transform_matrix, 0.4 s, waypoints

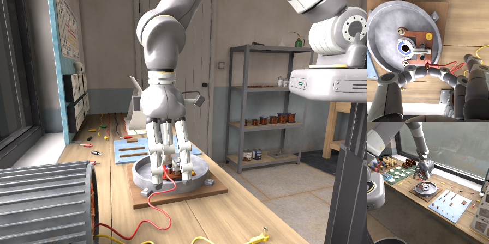R 502 314 81, 1 -1 -100, -50 87 -1, 1, tips 0 -14 158, 30 95 177, 0 10 160, -30 94 176. Base. Camera 339 792 286, 23 -95 -22, -97 -23 0
matrix: -0.866 -0.500 0.005 0.502 -0.501 0.866 -0.006 0.314 -0.002 -0.008 -1.000 0.081; gripper: 0.001; thumb: 0.000 -0.014 0.158; index: 0.030 0.095 0.177; middle: 0.000 0.010 0.160; ring: -0.030 0.094 0.176
base: 0.000 0.000 0.000

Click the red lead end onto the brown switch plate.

matrix: -0.865 -0.501 0.027 0.501 -0.501 0.865 0.016 0.314 -0.031 0.000 -1.000 0.068; gripper: 0.000; thumb: 0.000 -0.010 0.155; middle: 0.000 0.004 0.157
